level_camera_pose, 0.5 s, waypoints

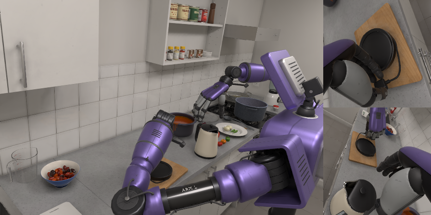R 390 600 1580, 0 100 0, -87 0 -49, 166, tips 26 -14 217, 37 177 219, 7 178 220, -22 179 213, -48 176 183. L -7 787 1164, -41 88 -26, -22 -37 -90, 30, tips 26 -54 217, 37 -110 219, 8 -111 219, -22 -105 213, -48 -108 191. Camera 875, 3 34 94, 100 -10 0
R597650645500600500413500451166t500500500i500500500m500500500r500500500l500500500 L498697541459588474478463410030t500500500i500500500m500500500r500500500l500500500

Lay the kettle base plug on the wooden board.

R597650645500600500413500451165l500502500 L500696543450568446498437422016t501485496i499510497m499504499r500499500
